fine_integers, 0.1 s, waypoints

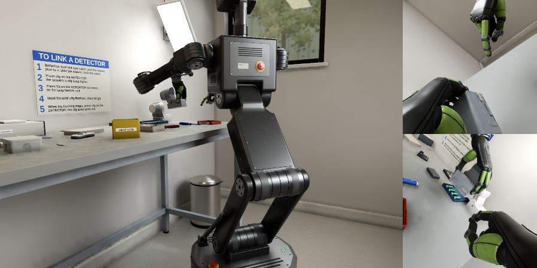R 557 -59 945, 8 28 -96, 26 92 30, 0, tips 33 78 95, 29 110 121, 6 40 64, -10 38 59, -22 37 55. L 534 152 986, 6 11 -99, -77 64 3, 75, tips 17 -2 124, 22 -92 125, 4 -92 126, -12 -92 122, -28 -94 107. Base. Camera -1177 633 988, 93 -34 -12, -34 -94 -1
55737,-5888,94510,4202,30332,4575,0,3255,7846,9456,2865,10983,12096,551,4000,6413,-992,3756,5885,-2204,3738,5476,53398,15217,98600,-12926,27536,1164,7486,1732,-247,12447,2155,-9225,12540,449,-9241,12603,-1168,-9205,12217,-2813,-9417,10715,0,0,0

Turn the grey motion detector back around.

55759,-5856,94480,4219,30361,4503,0,3341,7876,9366,2843,11044,12105,549,4002,6404,-1002,3781,5901,-2152,3746,5490,52350,21364,100411,-6016,30527,197,6103,1543,-4846,11648,2070,-6681,12354,453,-7923,12527,-1135,-8453,12283,-2712,-9444,10703,-25,66,7
